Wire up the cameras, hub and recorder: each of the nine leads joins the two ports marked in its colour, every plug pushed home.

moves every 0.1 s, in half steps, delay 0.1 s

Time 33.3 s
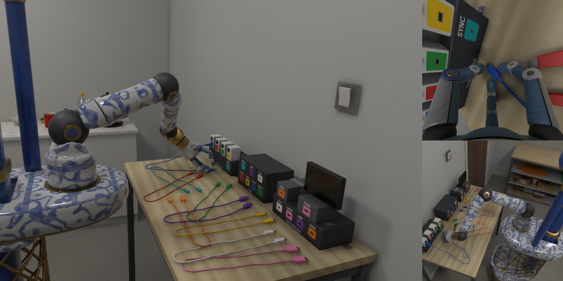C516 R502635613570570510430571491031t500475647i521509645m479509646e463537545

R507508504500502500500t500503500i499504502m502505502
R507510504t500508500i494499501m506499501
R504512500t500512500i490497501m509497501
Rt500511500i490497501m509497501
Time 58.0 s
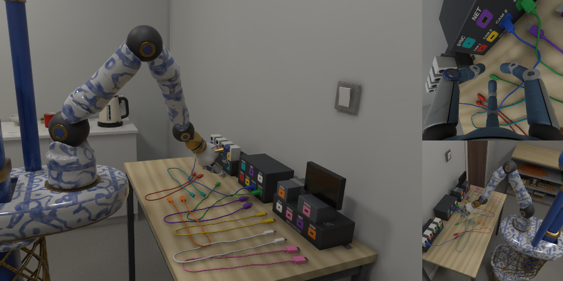C516 R512616561553570547448571453033t500476647i521512647m479512646e455502495

R416524569500472500500
R433536555501476503500
R448540543501480503500
R466534530500488500500
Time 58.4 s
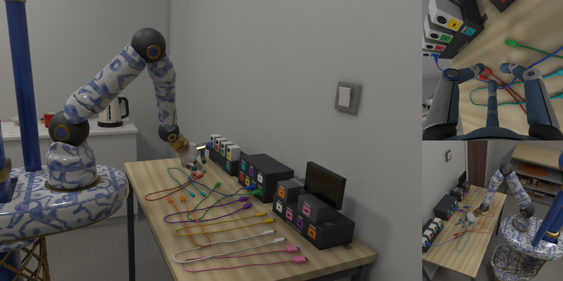C516 R492621576542571557459571443033t500475647i521512647m479512646e458504501

R479522518500494500500
R489510508500496500500
hold
hold
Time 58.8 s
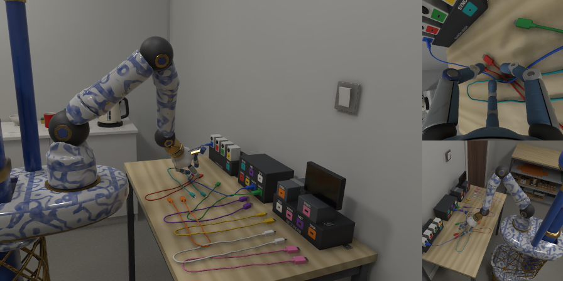C516 R487626581538571560463571440033t500475647i521512647m479512646e462509505

R500500500
R501500503
R508502515500496500500
R518506534500494500500
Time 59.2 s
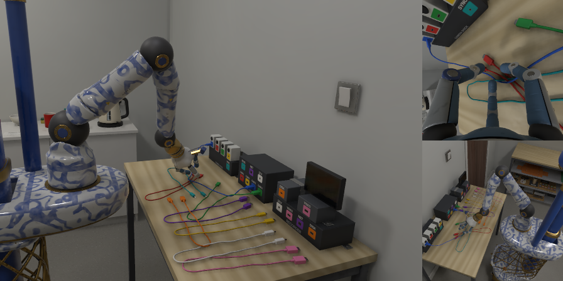C516 R487626581537571560463571440033t500475647i521512647m479512646e462509505

R527510557500490500500
R533512571500488500500
R532516569500488500500e517534536
R528520558500490500500e517534532
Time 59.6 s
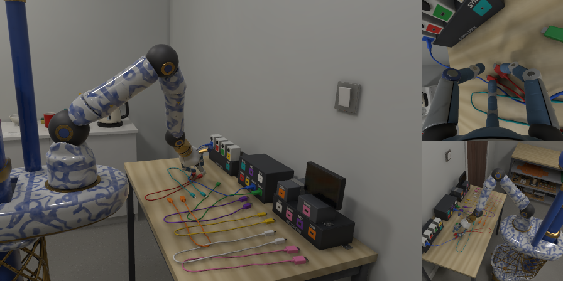C516 R493629594533571563468571437033t500475647i521512647m479512646e465514510

R516522533500494500500e517530520
R507522513e513524509
R497516496e509514500
R493510487m498504501e505504494
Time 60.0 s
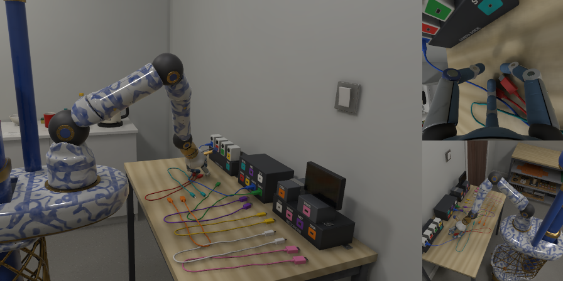C516 R496633600530571564470571436030t500475647i521512647m481507645e468520515

R491506482m497507502e503500490
R491504479m495508503e502498488
R489504478m495509504e500498487
R489504478m494511504e499498488
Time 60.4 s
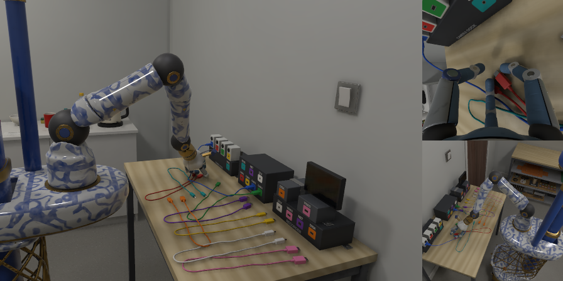C516 R494633597530571564470571436030t500475647i521512647m481504644e469520513

R490506481m494512504e501498489
R490506481m493514504e503500490
R491508486m493516504e502502496
R493510492m492518504e503506499
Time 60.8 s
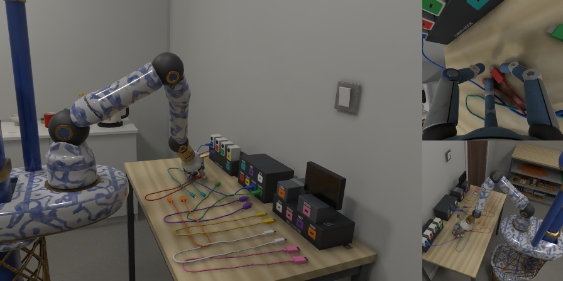C516 R493633593531570564470571437030t500475647i521511647m481503644e469520510

Ri500501500m492520505e503504499
R496508495m491522505
R496508495i500502500m490523505
Rm489525505
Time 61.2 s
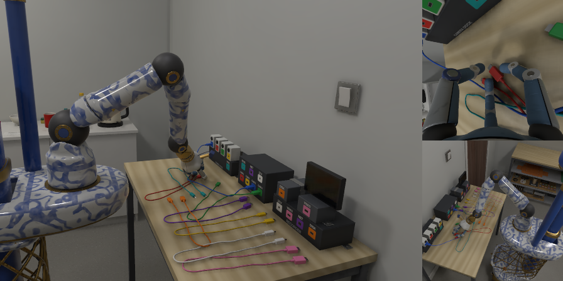C516 R493633593531570564470571437029t500475647i521511646m481503644e469520509

Ri500502500m489526505
R495510493m488528506
R492514489t500504500i498500501m497519505
Rt500509500i493496501m505507504
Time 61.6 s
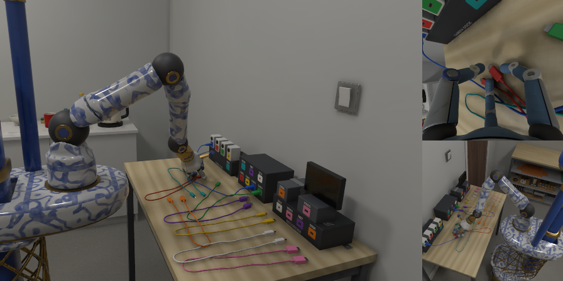C516 R493633592531570564470571437029t500475647i521512646m481503644e469520509

R494516495497498501500t500513500i490495501m509503503
Rt500507500i494499501m503500501
R499510502t500506498i493500498m506499498
Rt500510495i485497493m514496493
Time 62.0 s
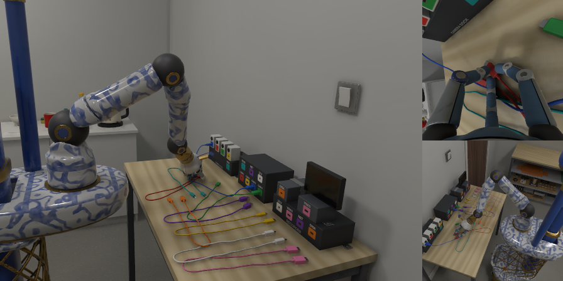C516 R492635591530571564470571436013t500487647i516504647m486504646e470520508

Rt500514493i480494490m519493490
Ri480494490
hold
R499500502
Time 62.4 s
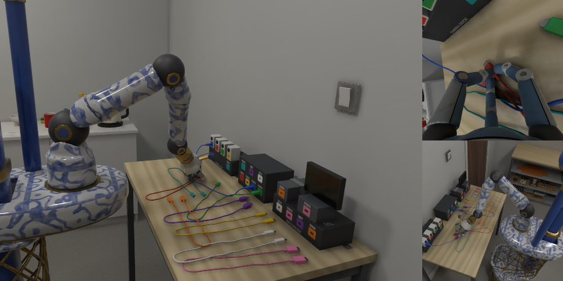C516 R492635591530571564470571436007t500493644i515502646m487502645e470521508

R499494502
R499480502
R500466500m519495490
R501462498
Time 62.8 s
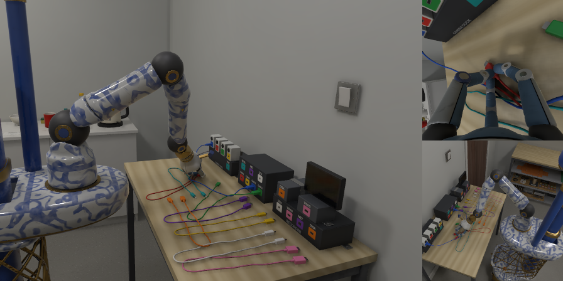C516 R492632592530571564470571436006t500495643i515502646m487502646e469519508

R498468499
R500482500
R500494500
hold
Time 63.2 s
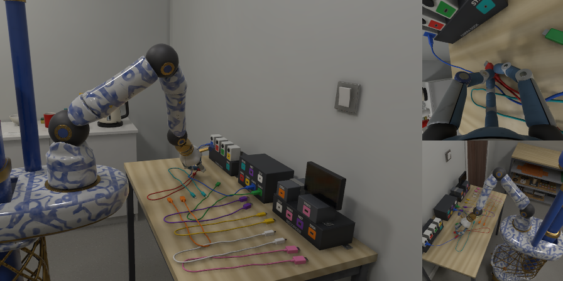C516 R492627592530571564470571436006t500495643i515502646m487502646e466514507

hold
R507490490501508498500
R518478478503518499500e478474502
R534470461503534499500e466462509
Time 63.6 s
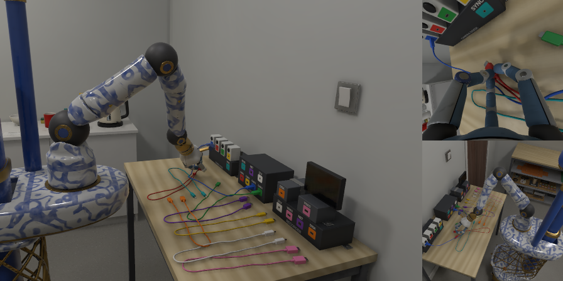C516 R493625590533570563468571437006t500495643i515502646m487502646e465513507

R551466445504552497500
R564478430504566497500
R572496423503572495500
R569514437500562496500
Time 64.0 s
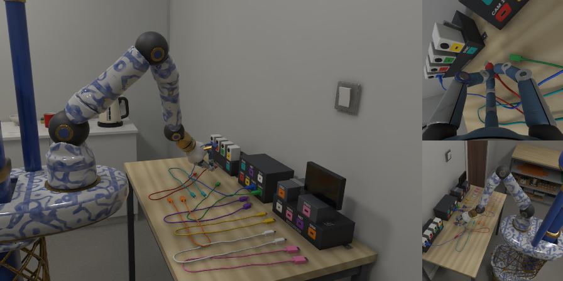C516 R507621575559568543444573461006t500495643i515502646m487502646e457506511

R565526457500548496500
R558532485499528497500
R549530505500512500500t500505497
R536520510500504500500
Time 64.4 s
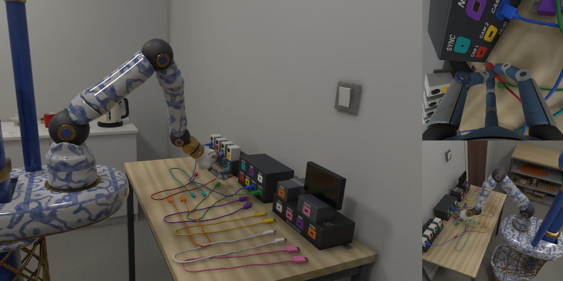C516 R520627570568567529438574474006t500495643i515502646m487502646e462512516

R523510508
R512504506
hold
R502500501
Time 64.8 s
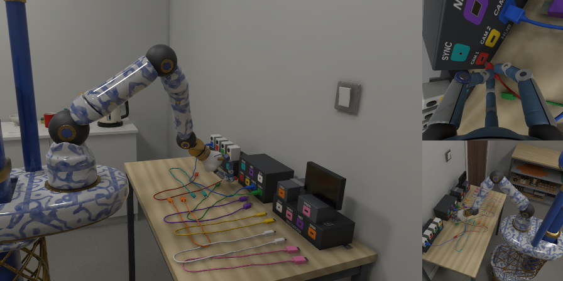C516 R524628571568567528437574475006t500495643i515502646m487502646e463514517

hold
Ri480495490
hold
hold
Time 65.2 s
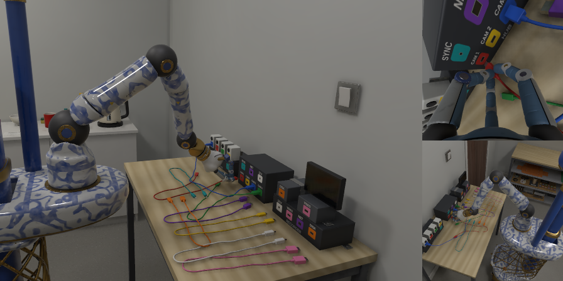C516 R524628571568567528438574475006t500496643i515502646m487502646e463514517

R504500500
R506502501501500498500
R509502505501498498500
R511500506
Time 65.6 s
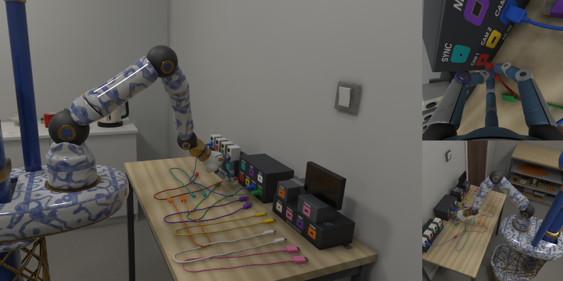C516 R525629572569567528438574475006t500496643i515502646m487502646e464515517

R511500506
R509500505
R510500503
R510500503
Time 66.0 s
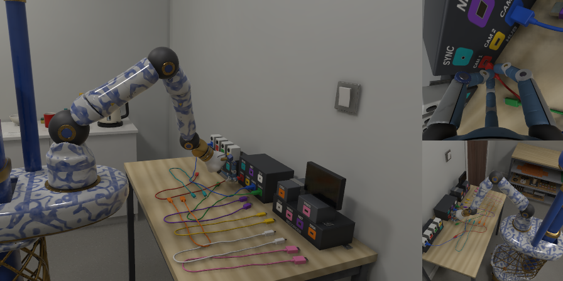C516 R527629573569567529438574474005t500496643i515502646m487502646e465516518

R512500504
R513500505t500504498
hold
Rt500502499m519493490
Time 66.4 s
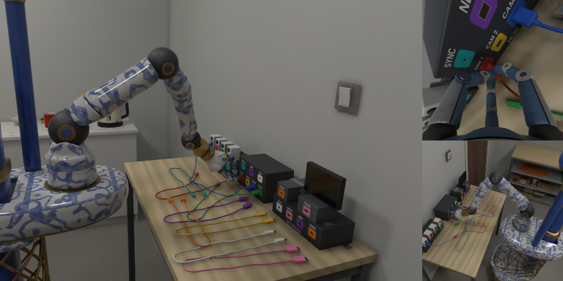C516 R528629573568567529438574474005t500497642i514503646m487503646e465516518

hold
Ri481493489
Rt500503498i479492488m521492488
R510500503508500502500t500504498i478492487m522491487
R511500501512500504500
R511500501503500499500
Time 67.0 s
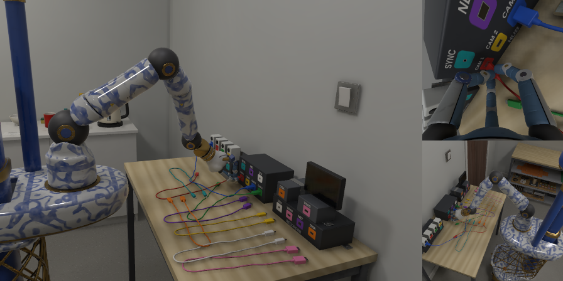C516 R528629573568567531437574477005t500497642i514503646m487503646e465517517

R509500505491500495500
R510500507484500492500e483496545
R510500507484502492500
R511500506496502498500
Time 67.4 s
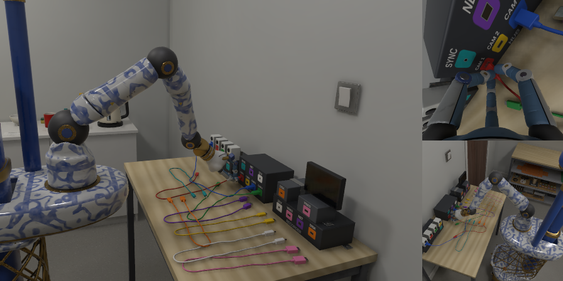C516 R528629573570567527440574472004t500497642i514504646m487503646e464516520

R511500501510500503500i478491487
hold
Rt500503498
hold
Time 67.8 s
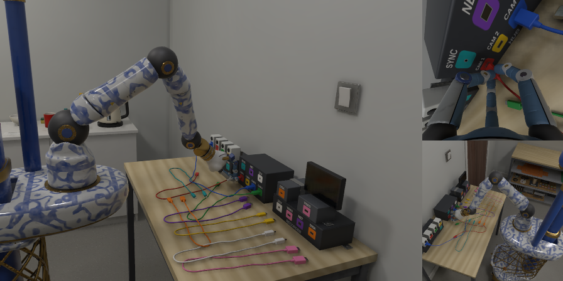C516 R528628573569567528439574474004t500497642i514503646m487504646e464516519

hold
R512502502t500504498i475490485m525490485
R514502503t500506497i474489483m526489483
hold
R516502504i473489482m526488482
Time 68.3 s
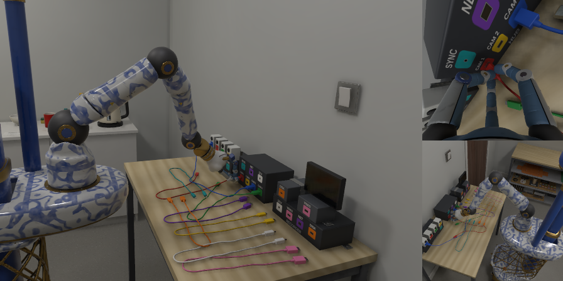C516 R529629573569567528439574474004t500498642i514503646m488504646e464516519

R516502504i474489483m526489483
Rt500507495i474490484m525489484
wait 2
R508502502500500500500t500503498i486494493m513494493
R504500502t500500501i500499500m501500500
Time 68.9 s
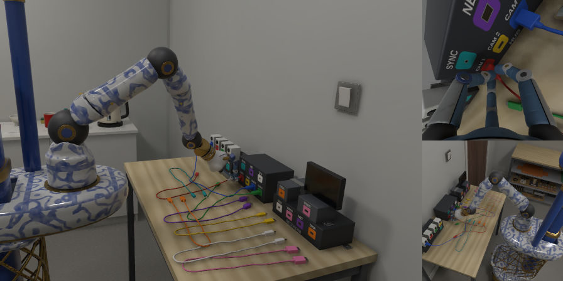C516 R529629574569567528439574474004t500499641i514504646m488504646e464516519

R504500502t500499501i501500500m500501500
R502502501501500498500t500498501i501501500m499501500
R501502498503500495500t500497500i501501499m499501499
R498500499504500488500t500496500i501501499m498501499
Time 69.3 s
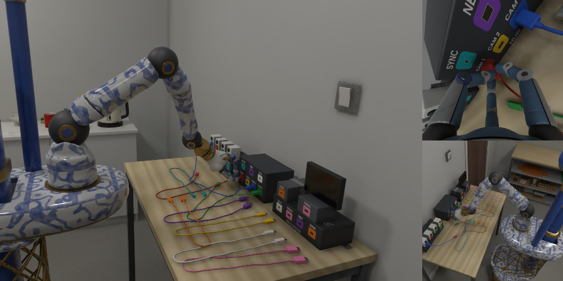C516 R529629574569567529439575474007t500498642i516505647m486505646e464516519

R496500498507500483500t500486502i506506500m493506500
R492498498507500481500t500482504i508509501m491508501
R486494493507500481500t500484504i506507501m494506501
R480496490507498486500t500490502i502503500
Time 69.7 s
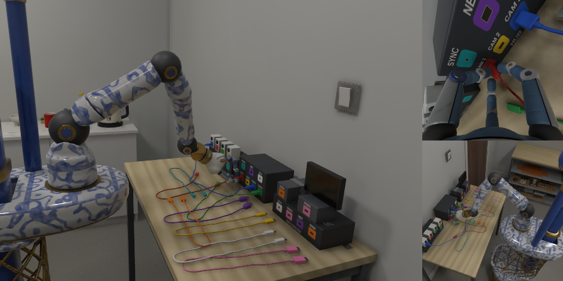C516 R528628573576558531447582477023t500486644i521509646m480509646e467519518

R478500491505498491500t500495501m500501500
R480504492502500496500t500497501
R487504495i499500500
hold
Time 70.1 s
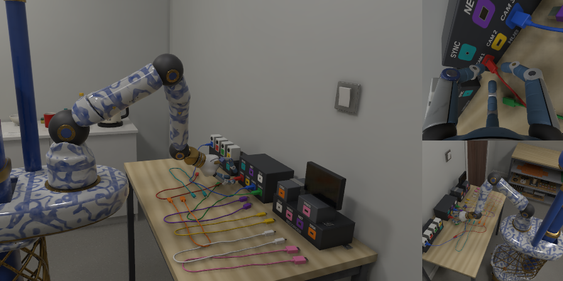C516 R524628571579551534453586480035t500476646i523512646m478512647e468521517

R499500497
hold
Rt500503500i498499500m502499500
R500502500500498500500t500505500i496498500m504498500
R499504497500494500500t500505500i496498500m504498500e509508482
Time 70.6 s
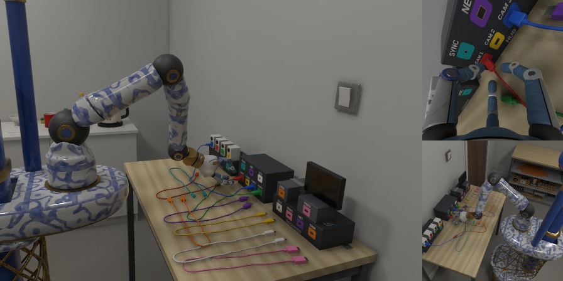C516 R523628571579551533453586480034t500475647i522512647m478512647e468521516

R498506495499492502500t500505500i496498500m504498500e513510471
R498508495501492503500t500505500i496498500m504498500e513510471
R498510499502492501500t500505500i496498500m504498500
R499510497500494500500t500505500i496498500m504498500
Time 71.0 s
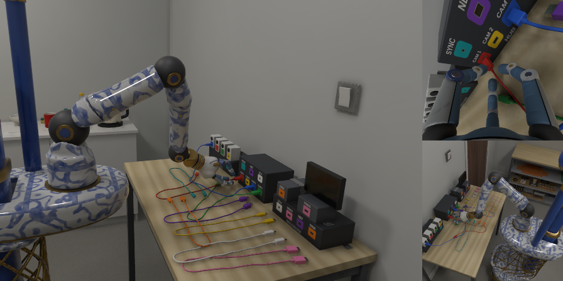C516 R523629570577552537453586478023t500482647i518510647m483510647e471523512

R501506498500496500500t500505500i495498500m504497500
Rt500505500i495498500m504497500
Rt500505500i495497500m504497500
R502500501t500505500i495497500m505498500
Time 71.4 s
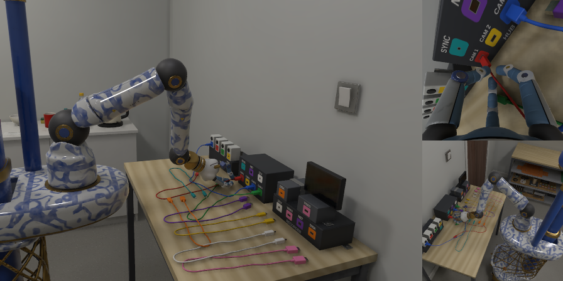C516 R523631570576551540454586477012t500488647i513508647m487507647e472524510

Rt500505500i495497500m505498500
R504498502t500501500i495497500m505498500
R505496503501500498500i495497500m505496500
R507496504503502495500i494496499m506496499
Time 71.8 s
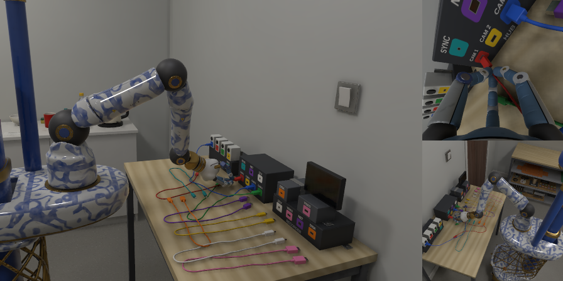C516 R523631570576551540454586477003t500492647i508505647m491506648e472524510

R507498504506504485500i494496499m501498499
R506500505510506476500t500505498i493495496m507495496
R507502508513510471500t500510496i488492492m513492492
R507502508513510471500t500508496i490493493m512493493e525566513
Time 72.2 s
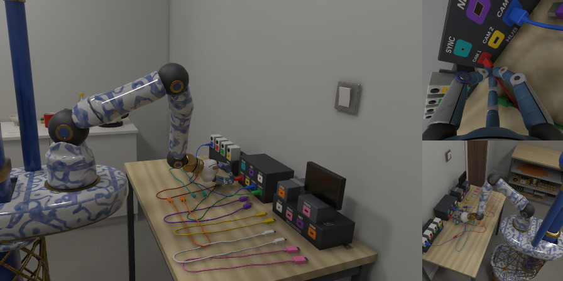C516 R523630570581542540462591482002t500491647i506504648m491506648e474529512

R511502508507506481500t500505498i492495495m510494495e520550497
R517500507504502493500e511526488
R520496508t500505498e505510491
R525496508
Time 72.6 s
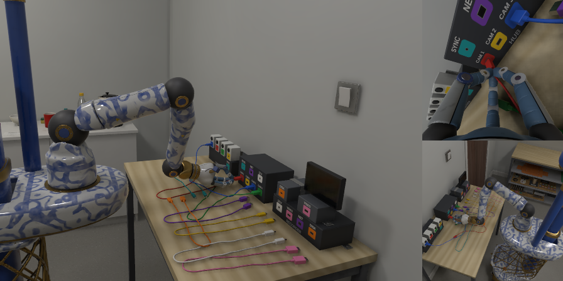C516 R524630571588530538473595489000t500494646i506504647m492506647e478538512

R525496508
hold
hold
R505502503t500504498
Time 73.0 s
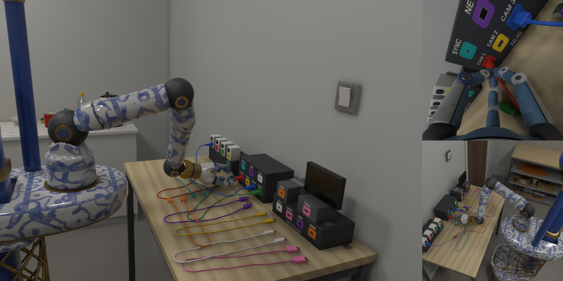C516 R525630571588529538473596489000t500495646i506505647m492506647e478538511

R495502497500500500500t500499499i496497497m504495497
R493502496t500490500i506503499m495501499
R490500497t500483500i514508499m488506499
R485496494t500483501i514509500m487508500
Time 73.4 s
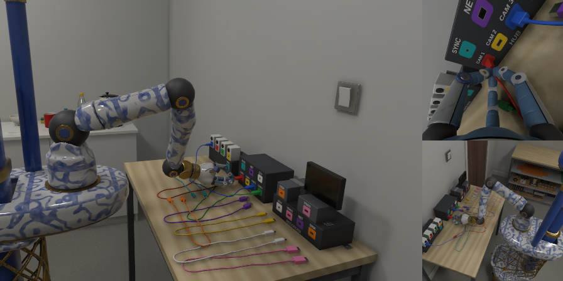C516 R524630571588529538473596489002t500492646i508503647m492505647e478538511

R480488492i512507500
R478476491t500496500i505503500m495503500
R477468492500498500500m498501500
R479474498498490504500
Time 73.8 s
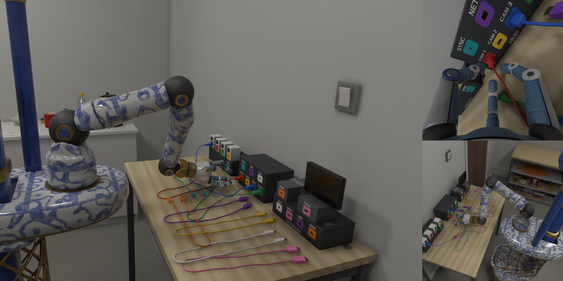C516 R520627569588529538473596489032t500476647i521512646m479512647e477535510

R479484505496482507500
R472488515493466514500
R459488522487450520500
R450492526482438522500e471440435
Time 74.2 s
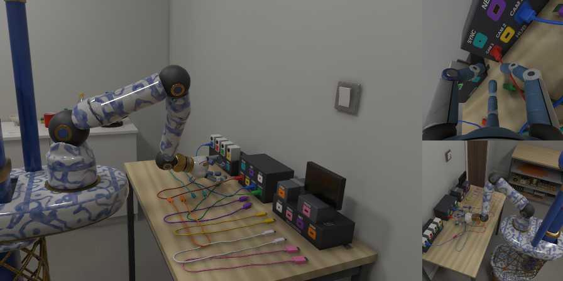C516 R514623571580535549470594482033t500476646i521512646m479512646e474527506

R447498529477434522500e478462421
R446500530475432521500e485480420
R445502532473432517500e495502423
R449508532473436513500
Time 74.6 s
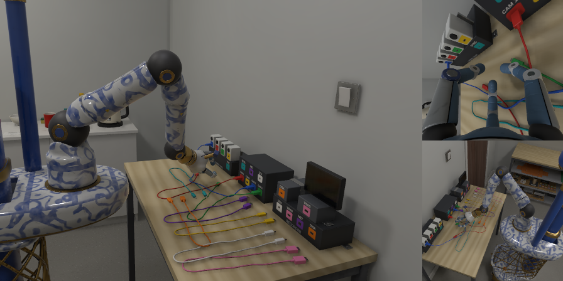C516 R502622578544554572472584454033t500476646i521512646m479512646e469517492

R456512529477442510500
R469514520483458507500
R480512512489474503500
R490508506495486502500
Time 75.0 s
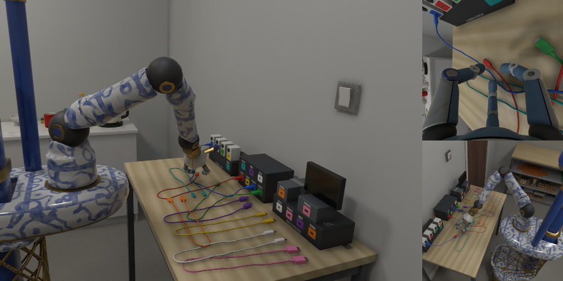C516 R492625584511569572490572432033t500476646i521512646m479512646e471523483

hold
hold
hold
R500500504t500502500i498499500m502499500
